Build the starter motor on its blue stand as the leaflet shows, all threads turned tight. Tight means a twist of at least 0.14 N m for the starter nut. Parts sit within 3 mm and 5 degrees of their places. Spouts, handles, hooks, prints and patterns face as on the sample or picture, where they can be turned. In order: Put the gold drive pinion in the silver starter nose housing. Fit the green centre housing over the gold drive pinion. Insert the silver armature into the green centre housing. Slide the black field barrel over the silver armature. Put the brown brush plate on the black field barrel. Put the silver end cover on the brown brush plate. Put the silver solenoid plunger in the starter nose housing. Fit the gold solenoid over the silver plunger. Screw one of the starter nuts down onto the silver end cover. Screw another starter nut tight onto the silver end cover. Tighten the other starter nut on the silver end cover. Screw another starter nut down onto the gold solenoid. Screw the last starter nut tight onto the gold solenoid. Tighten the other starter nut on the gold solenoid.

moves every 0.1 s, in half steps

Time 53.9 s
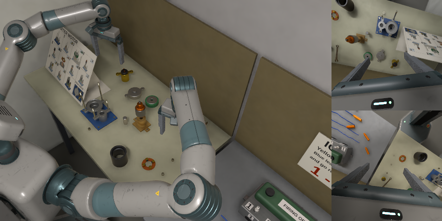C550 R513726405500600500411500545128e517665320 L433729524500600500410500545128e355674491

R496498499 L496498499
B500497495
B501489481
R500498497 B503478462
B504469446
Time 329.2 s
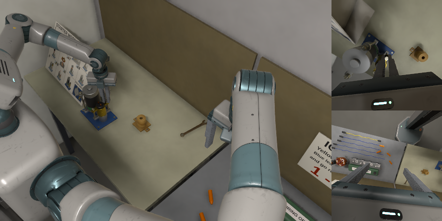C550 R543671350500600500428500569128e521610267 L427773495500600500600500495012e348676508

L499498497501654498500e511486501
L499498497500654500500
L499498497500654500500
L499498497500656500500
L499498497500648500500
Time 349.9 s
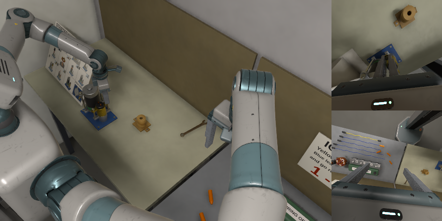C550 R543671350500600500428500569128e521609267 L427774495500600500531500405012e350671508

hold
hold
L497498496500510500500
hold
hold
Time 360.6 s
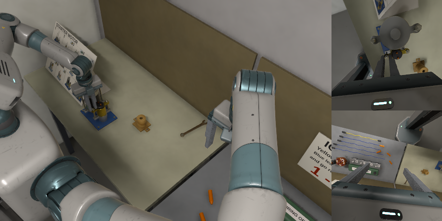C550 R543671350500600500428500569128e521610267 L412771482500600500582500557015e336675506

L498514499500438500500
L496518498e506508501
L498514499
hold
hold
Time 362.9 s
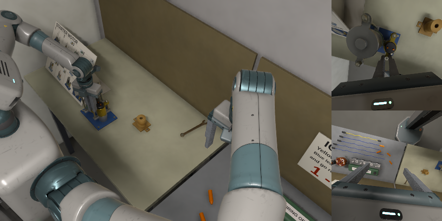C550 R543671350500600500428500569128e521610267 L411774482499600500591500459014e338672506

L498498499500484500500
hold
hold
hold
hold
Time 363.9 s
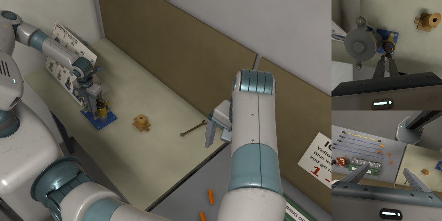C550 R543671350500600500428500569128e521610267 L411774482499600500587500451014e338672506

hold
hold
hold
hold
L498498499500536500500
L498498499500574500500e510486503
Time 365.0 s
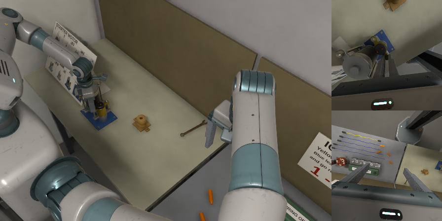C550 R543671350500600500428500569128e521610267 L411774482499600499522499402012e339670507

L498498499500476500500
L498498499500446500500
hold
hold
hold
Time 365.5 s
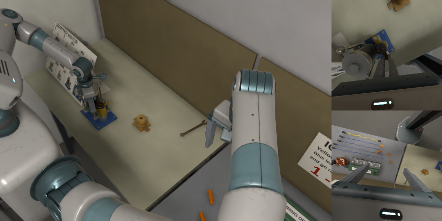C550 R543671350500600500428500569128e521610267 L411774482499600499537500407012e339671506

L498498499500508500500
L498498499500524500500e508492502
L498498499500528500500
L498498499500526500500
hold
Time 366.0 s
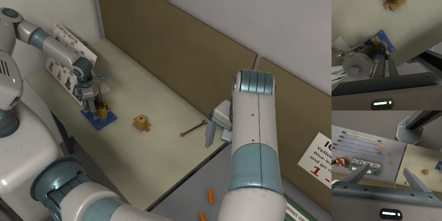C550 R543671350500600500428500569128e521610267 L412774482499600499527499404012e339670507

hold
hold
hold
hold
L498498499500502500510
L498498499500502500504
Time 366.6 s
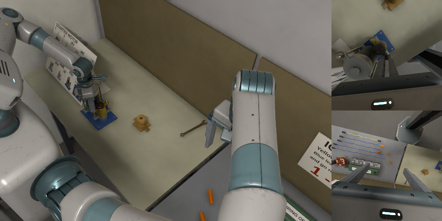C550 R543671350500600500428500569128e521610267 L412774482499600499525500403021e339670507

hold
L498498499
L498484499
L498462499
L498452499
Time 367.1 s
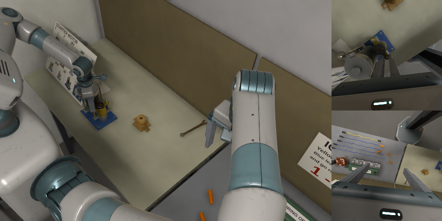C550 R543671350500600500428500569128e521610267 L412772482499600499524500403016e339669507

L496460498
L496478498
hold
hold
hold
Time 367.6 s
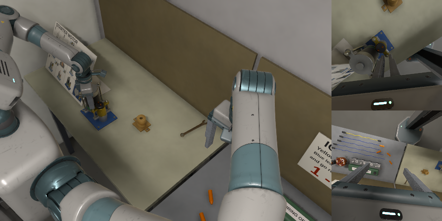C550 R543671350500600500428500569128e521610267 L411768482499600499524499403016e338667506

hold
L499474497500500500530
L499446497
L498410499
L498388499e477446492
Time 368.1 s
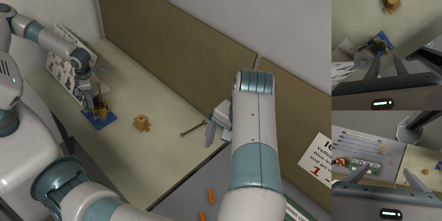C550 R543671350500600500428500569128e521610267 L412762482499600499524499403046e336664506

L496372495e476440490
L492366489e477438488
L484370475e471444487
L475382462e469448486
L470402455
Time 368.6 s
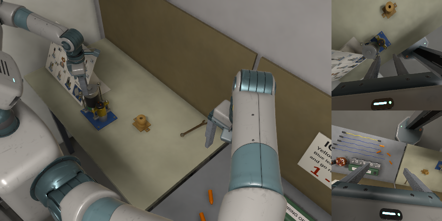C550 R543671350500600500428500569128e521610267 L409736478500600499524500403046e330653503

L468426454
L475454466
hold
hold
L497496496500500500500
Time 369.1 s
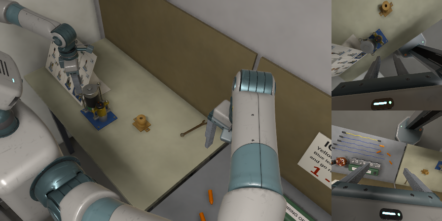C550 R543671350500600500428500569128e521610267 L406728473499600499524500403046e327650502

hold
hold
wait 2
R497498496
R496496495
hold
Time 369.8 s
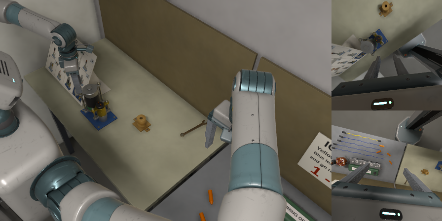C550 R543671350500600500428500569128e521610267 L406728473499600499524500403046e327649502

hold
hold
R496498498
hold
hold
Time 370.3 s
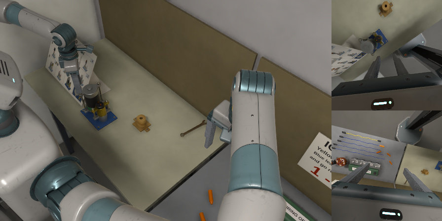C550 R542671349500600500428500569128e521610267 L406728473499600499524500403046e327649502

hold
hold
hold
hold
hold
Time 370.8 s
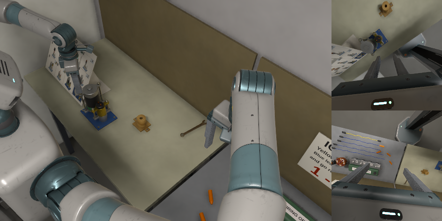C550 R542671349500600500428500569128e521610267 L406728473499600499524500403046e327649502

done
